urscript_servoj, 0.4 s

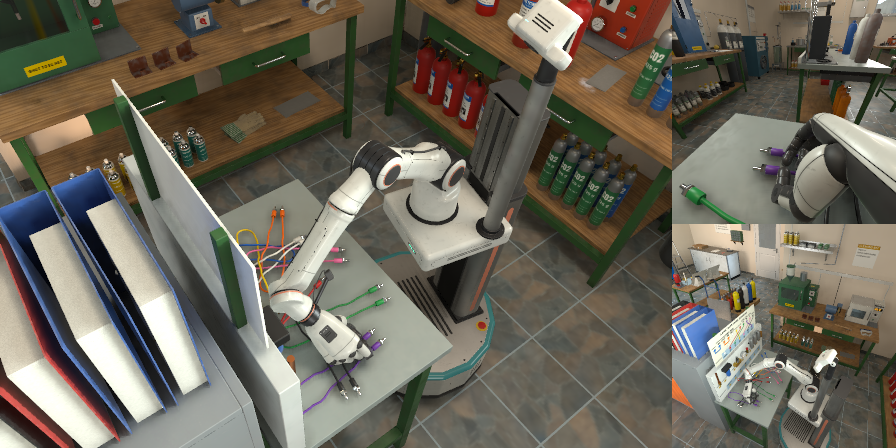R joints -20 50 85 17 91 -118, 454 315 7, -55 -10 -83, -17 98 0, 0, tips 25 55 151, 26 80 153, 9 61 103, -14 58 92, -30 56 83. Torso joints 540. Base. Camera 831 953 1409, -26 -58 -77, -92 39 1
servoj([-0.3514, 0.8707, 1.4920, 0.2919, 1.5850, -2.0668])
rq_move(255)
set_thumb([0.025, 0.055, 0.151])
set_index([0.026, 0.080, 0.153])
set_middle([0.009, 0.061, 0.103])
set_ring([-0.014, 0.058, 0.092])
set_little([-0.030, 0.056, 0.083])
set_torso([0.540])
set_base([0.000, 0.000, 0.0000])

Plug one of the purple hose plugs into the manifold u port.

servoj([-0.3529, 0.8928, 1.4871, 0.3000, 1.5686, -2.0745])
rq_move(247)
set_thumb([0.024, 0.048, 0.155])
set_index([0.025, 0.085, 0.157])
set_middle([0.009, 0.062, 0.106])
set_ring([-0.014, 0.058, 0.094])
set_little([-0.030, 0.055, 0.085])
